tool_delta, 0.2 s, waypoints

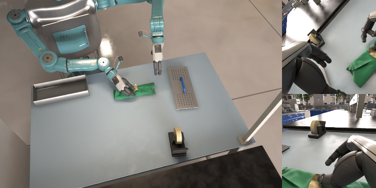R -48 1065 761, 72 70 -4, 11 -17 -98, 13, tips 15 27 124, 15 67 125, 7 44 74. L 72 962 849, 0 100 0, -11 0 99, 72, tips 15 -3 124, 22 -90 126, 4 -91 126. Base. Camera 1935, -1 82 57, 100 1 0

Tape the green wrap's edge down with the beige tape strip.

R506502492500500500499t500500500i500500500m500500500 L500500500t500500500i500500500m500500500
